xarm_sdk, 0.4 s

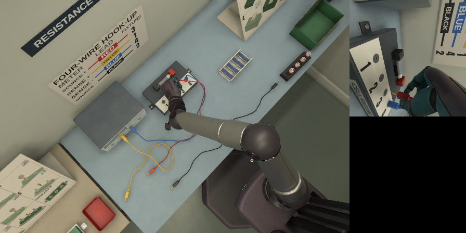R 662 -43 93, 10 -76 -64, 99 12 2, 2, tips 17 35 124, 16 60 125, 7 45 63, -10 43 56, -22 41 51. Base. Camera 406 242 1160, 15 -16 -98, -72 -69 0
arm.set_servo_cartesian([662.1, -42.9, 92.6, 178.4, 50.2, 95.7])
arm.set_gripper_position(19)
arm.move_thumb(16.6, 35.1, 124.3)
arm.move_index(15.6, 59.7, 125.1)
arm.move_middle(6.8, 44.9, 62.9)
arm.move_ring(-9.9, 42.7, 56.1)
arm.move_little(-21.7, 41.4, 51.3)
base.move(0.0, 0.0, 0.0)

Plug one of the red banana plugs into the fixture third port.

arm.set_servo_cartesian([662.1, -43.0, 81.7, 179.2, 50.1, 97.4])
arm.set_gripper_position(0)
arm.move_thumb(16.8, 41.9, 122.3)
arm.move_index(16.2, 52.3, 122.9)
arm.move_middle(6.8, 45.0, 62.8)
arm.move_ring(-10.1, 42.3, 56.4)
arm.move_little(-21.4, 41.4, 51.3)
base.move(-0.1, 0.0, 0.0)
